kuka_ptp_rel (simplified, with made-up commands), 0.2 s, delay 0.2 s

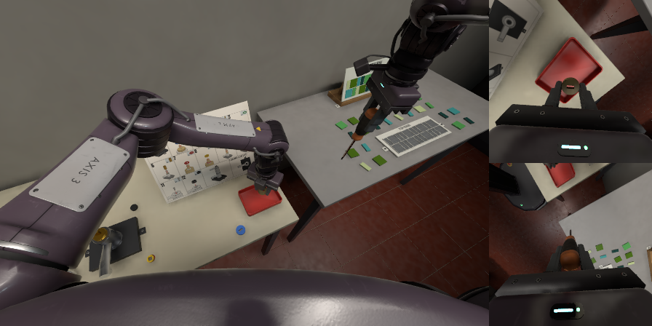R joints 144 42 -145 97 -73 35 -140, 501 -324 383, 0 0 -100, 100 2 0, 29. L joints 86 -6 -117 70 -63 5 -40, 455 -70 92, 0 0 -100, -48 -88 0, 34. Torso joints 854. Base. Head 0 55. Camera 129 -4 734, 57 0 -82, 0 -100 0

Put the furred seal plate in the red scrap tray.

R: GRIP(0.0)
L: PTP_REL {A1 -1.80, A2 -0.05, A3 -1.10, A4 -2.07, A5 1.22, A6 -0.37, A7 -0.60}
L: GRIP(0.0)
